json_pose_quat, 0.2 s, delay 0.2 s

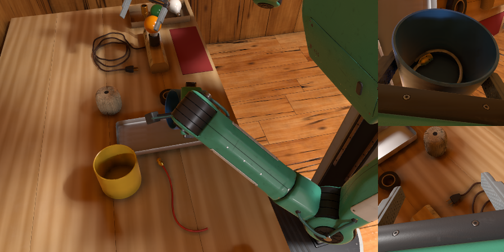R 463 -514 193, 57 53 -63, 76 -64 14, 110. L 404 -167 118, -14 -70 -70, -23 -66 71, 106. Camera 561 398 737, -17 -62 -76, -96 28 -1
{"right": {"position": [0.463, -0.514, 0.193], "rotation": [0.122, -0.805, -0.407, -0.413], "gripper": 0.110}, "left": {"position": [0.404, -0.167, 0.118], "rotation": [0.388, 0.912, -0.134, -0.021], "gripper": 0.106}}

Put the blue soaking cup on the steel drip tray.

{"right": {"rotation": [0.121, -0.805, -0.407, -0.414]}, "left": {"position": [0.383, -0.209, 0.120], "rotation": [0.402, 0.905, -0.121, -0.073], "gripper": 0.077}}
